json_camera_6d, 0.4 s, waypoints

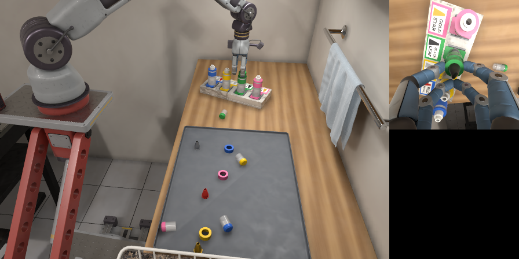R 189 -248 1327, 2 79 61, -22 60 -77, 26, tips 18 -20 146, 18 22 146, -18 4 146, -18 -7 146. Base. Camera 739, -1 -80 -60
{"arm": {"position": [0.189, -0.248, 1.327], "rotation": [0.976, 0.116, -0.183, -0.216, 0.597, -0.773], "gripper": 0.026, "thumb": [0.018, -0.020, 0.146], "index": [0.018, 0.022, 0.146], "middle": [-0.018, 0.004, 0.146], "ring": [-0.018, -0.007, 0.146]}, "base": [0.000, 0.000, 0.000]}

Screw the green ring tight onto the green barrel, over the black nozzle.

{"arm": {"position": [0.194, -0.253, 1.334], "rotation": [0.656, 0.450, -0.605, -0.754, 0.407, -0.515], "gripper": 0.011, "thumb": [0.018, -0.005, 0.140], "index": [0.018, -0.003, 0.137], "middle": [-0.018, -0.018, 0.134], "ring": [-0.018, 0.015, 0.134]}, "base": [0.000, 0.000, 0.000]}
